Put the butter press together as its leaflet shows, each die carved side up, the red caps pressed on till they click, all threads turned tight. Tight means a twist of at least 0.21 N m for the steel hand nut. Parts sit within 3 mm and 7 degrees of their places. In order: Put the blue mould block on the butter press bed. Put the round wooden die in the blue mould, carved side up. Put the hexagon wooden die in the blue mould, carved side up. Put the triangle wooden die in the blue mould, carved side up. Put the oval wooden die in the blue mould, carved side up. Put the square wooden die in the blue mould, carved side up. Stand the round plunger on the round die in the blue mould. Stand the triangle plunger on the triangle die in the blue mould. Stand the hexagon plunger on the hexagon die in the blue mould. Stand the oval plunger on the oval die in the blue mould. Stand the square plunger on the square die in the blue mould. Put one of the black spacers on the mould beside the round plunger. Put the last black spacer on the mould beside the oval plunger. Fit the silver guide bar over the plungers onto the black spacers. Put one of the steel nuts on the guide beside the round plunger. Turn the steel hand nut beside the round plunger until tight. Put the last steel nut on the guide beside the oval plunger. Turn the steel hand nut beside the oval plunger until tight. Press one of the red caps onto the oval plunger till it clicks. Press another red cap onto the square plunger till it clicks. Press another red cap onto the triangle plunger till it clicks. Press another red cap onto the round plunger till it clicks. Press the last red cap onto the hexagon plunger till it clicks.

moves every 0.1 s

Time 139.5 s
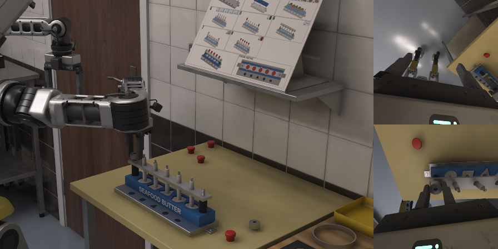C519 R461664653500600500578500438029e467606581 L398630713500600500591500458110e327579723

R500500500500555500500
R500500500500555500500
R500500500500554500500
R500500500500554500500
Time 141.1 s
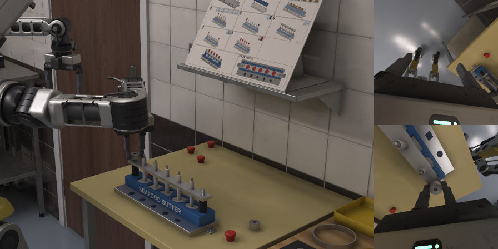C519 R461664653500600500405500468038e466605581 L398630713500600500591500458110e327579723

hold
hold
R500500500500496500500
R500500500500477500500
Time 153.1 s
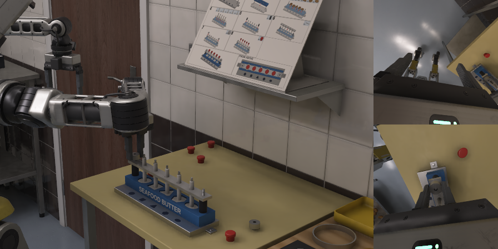C519 R461664653500600500582500558029e467606581 L398630713500600500591500458110e327579723

R500500500500554500500
R500500500500554500500
R500500500500555500500
R500500500500555500500
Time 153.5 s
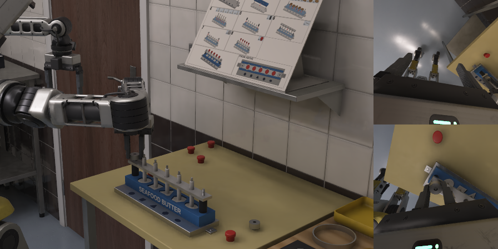C519 R461664653500600500600500490029e466605581 L398630713500600500591500458110e327579723

R500500500500555500500
R500500500500555500500e501505501
R500500500500554500500
R500500500500554500500
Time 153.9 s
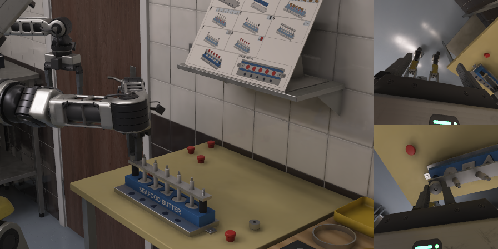C519 R461665653500600500561500421029e467606581 L398630713500600500591500458110e327578723

R500500500500555500500
R500500500500555500500
R500500500500555500500
R500500500500553500500
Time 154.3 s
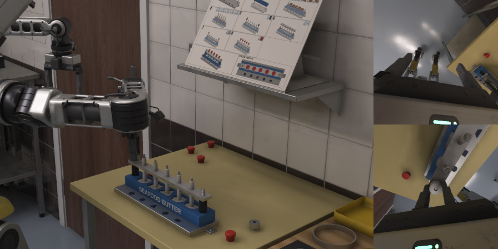C519 R461665653500600500473500404029e467606581 L398630713500600500591500458110e327578723

R500500500500544500500
R500500500500535500500
R500500500500530500500
R500500500500530500500
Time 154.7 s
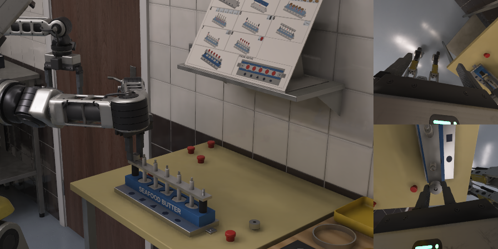C519 R461665653500600500433500426029e467606581 L398630713500600500591500458110e327578723

R500500500501530500500
R500500500501527500500
R500500500500517500500
hold
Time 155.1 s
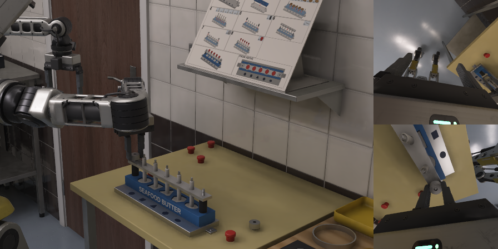C519 R461665653500600500411500455027e466605581 L398630713500600500591500458110e327578723

hold
R500500500500501500510
hold
R500500500500501500500
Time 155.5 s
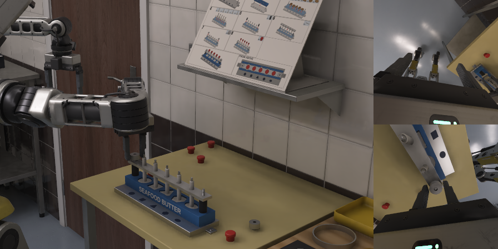C519 R461665653500600500410500456037e467605581 L398630713500600500591500458110e327578723

hold
R500500500500497500500
R500500500500481500500
R500500500500464500500
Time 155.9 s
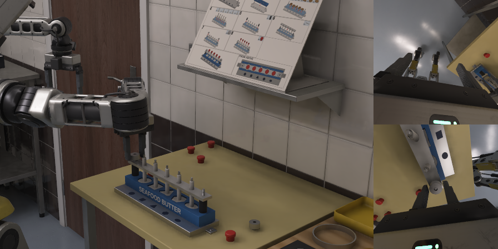C519 R461665653500600500420500439037e467605581 L398630713500600500591500458110e327578723

R500500500500455500500
R500500500500454500500
R500500500500454500500
R500500500500457500500
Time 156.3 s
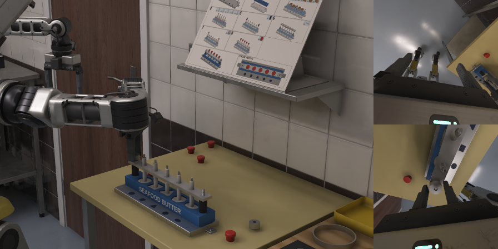C519 R461665653500600500469500405037e466605581 L398630713500600500591500458110e327578723

R500500500500473500500
R500500500500490499500
hold
R500500500500500500463
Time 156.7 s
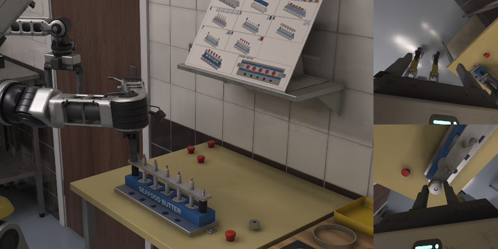C519 R461665653500600500493500400037e467605581 L398630713500600500591500458110e327578723

hold
hold
hold
R500500500500502500500
R500500500500512500500
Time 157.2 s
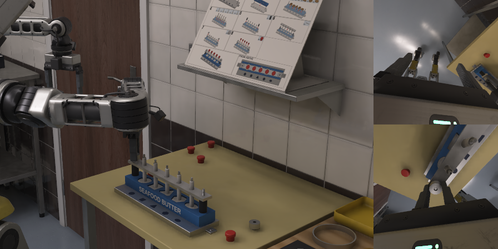C519 R461665653500600500490500400029e467605581 L398630713500600500591500458110e327578723

R500500500500523500500
R500500500500528500500
R500500500500528500500
R500500500500528500500
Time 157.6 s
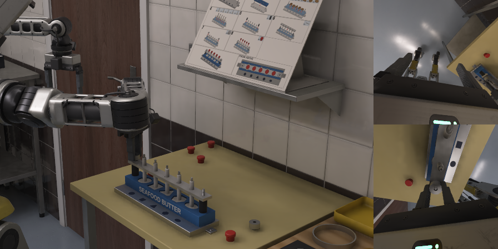C519 R461665653500600500453500412027e467605581 L398630713500600500591500458110e327578723

R500500500501528500500
R500500500501519500500
hold
R500500500500504500500
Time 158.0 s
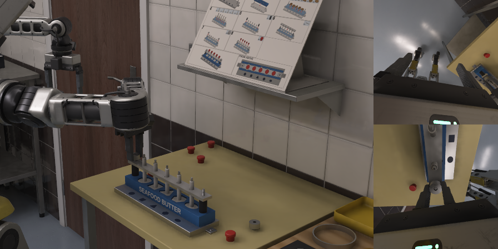C519 R461665653500600500437500422027e466605581 L398630713500600500591500458110e327578723

hold
hold
R500500500500502500510
hold
hold
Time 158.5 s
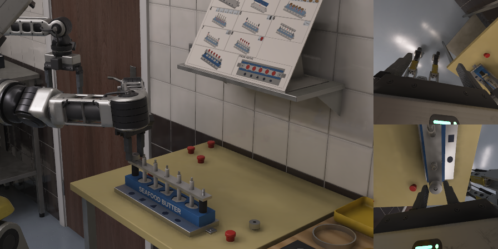C519 R461665653500600500436500423037e467605581 L398630713500600500591500458110e327578723

hold
R500498500e500503498
R500490500
R502482499
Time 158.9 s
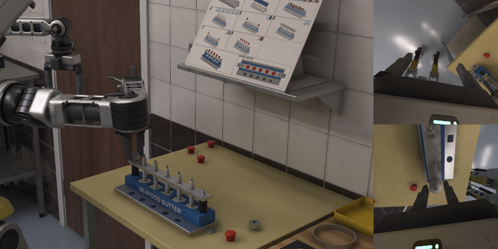C519 R461663653500600500435500424037e466606581 L398631713500600500591500458110e327579723

R509480495499498499500
R517481491498495498500
R528482485498492498500
R537484479497490498504
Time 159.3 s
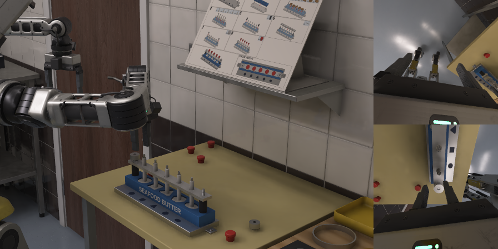C519 R468654649503600498441500419037e464603578 L398630713500600500591500458110e327579723

R541489474497489498500
R542496471498489498500
R542503470499489498500e487490485
R541507470499488497500e489494488
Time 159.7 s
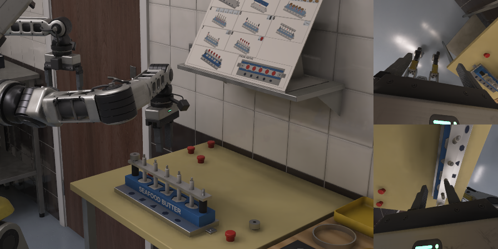C519 R487652637505600496455499411041e459598571 L398630713500600500591500458110e327579723

R539511470499488497500
R538514469499489497500
R538516469499489497500
R537518470499490497500
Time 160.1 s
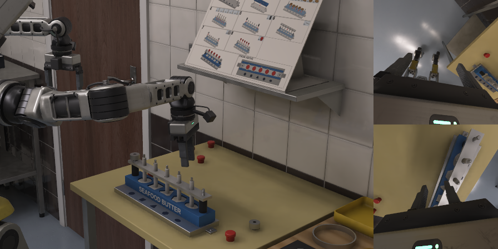C519 R503658624510599496471499404041e456595568 L398630713500600500591500458110e327579723

R537519470500490497500
R536520470500491497500
R536520470500491498500
R536520471500492498500
